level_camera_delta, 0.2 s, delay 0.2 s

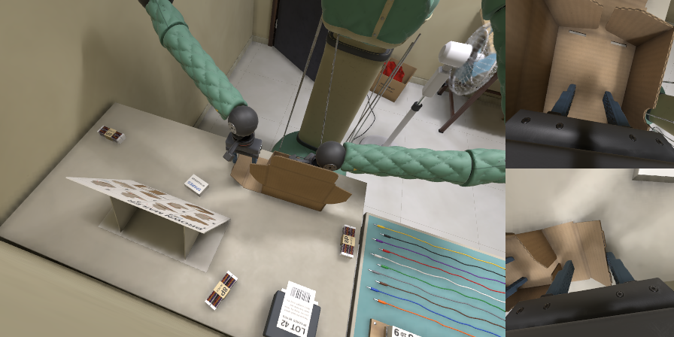R 12 785 524, 4 100 -2, -95 5 31, 61. L 197 824 471, -32 94 10, 31 0 95, 51. Base. Camera 1641, 4 84 53, 100 -5 0

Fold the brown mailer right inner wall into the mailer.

R482543507500500499499 L500509500500500501500 B500500500
